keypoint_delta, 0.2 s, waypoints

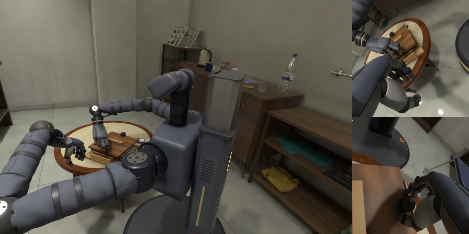R -361 649 948, 1 100 -2, 49 -2 -87, 42, tips 15 18 124, 23 75 125, 6 75 125, -10 40 66, -21 39 60. L -388 553 688, 0 100 0, -36 0 -93, 36, tips 15 -21 124, 21 -72 126, 4 -72 126, -12 -73 122, -28 -75 109. Base. Camera 1199, 4 41 91, 100 -9 0

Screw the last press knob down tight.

R500500499489499475511501529t500510500i500490500m500490500r500500500l500500500 L500499500498501496502501504t500500500i500499500r500501500l500500500 B500500500
